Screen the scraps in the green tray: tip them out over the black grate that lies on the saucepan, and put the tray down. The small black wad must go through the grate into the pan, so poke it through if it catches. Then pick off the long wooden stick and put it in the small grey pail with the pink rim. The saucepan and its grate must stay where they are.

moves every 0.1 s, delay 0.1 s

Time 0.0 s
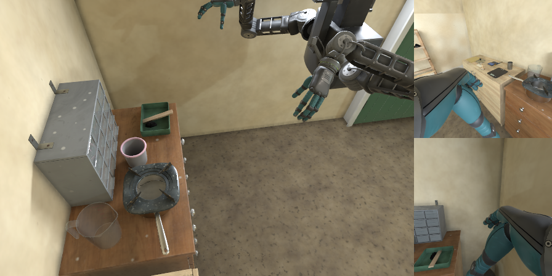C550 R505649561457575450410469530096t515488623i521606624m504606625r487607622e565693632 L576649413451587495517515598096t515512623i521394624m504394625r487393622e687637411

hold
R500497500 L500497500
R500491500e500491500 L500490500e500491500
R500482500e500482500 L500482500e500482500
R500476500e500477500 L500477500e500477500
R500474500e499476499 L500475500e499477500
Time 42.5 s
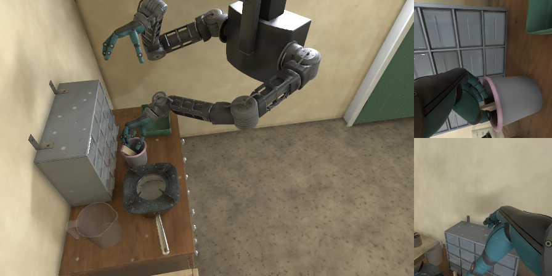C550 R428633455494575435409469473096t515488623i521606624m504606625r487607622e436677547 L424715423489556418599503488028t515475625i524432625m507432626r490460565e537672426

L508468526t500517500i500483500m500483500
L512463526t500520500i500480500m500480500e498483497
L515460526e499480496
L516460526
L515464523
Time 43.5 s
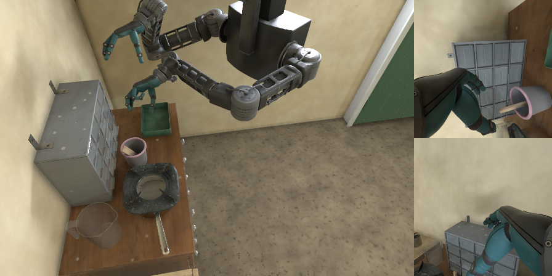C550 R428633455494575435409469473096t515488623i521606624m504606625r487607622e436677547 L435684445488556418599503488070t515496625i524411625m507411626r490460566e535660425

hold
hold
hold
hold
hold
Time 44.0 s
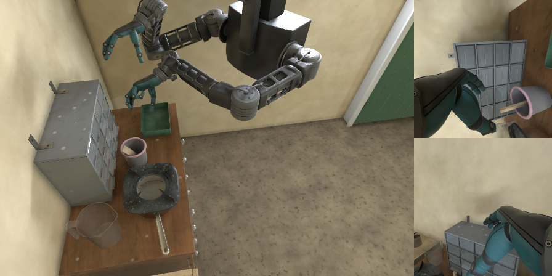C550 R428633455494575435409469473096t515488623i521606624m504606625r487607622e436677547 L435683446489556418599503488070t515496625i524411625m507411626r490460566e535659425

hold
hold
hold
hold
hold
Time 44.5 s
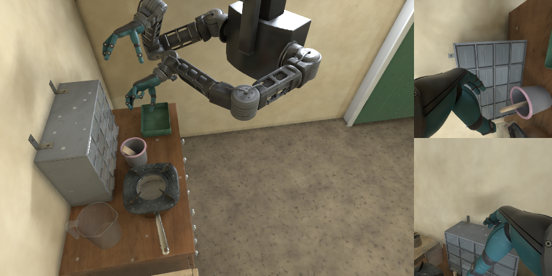C550 R428633455494575435409469473096t515488623i521606624m504606625r487607622e436677547 L435683446489556418599503488070t515496625i524411625m507411626r490460566e535659425

done
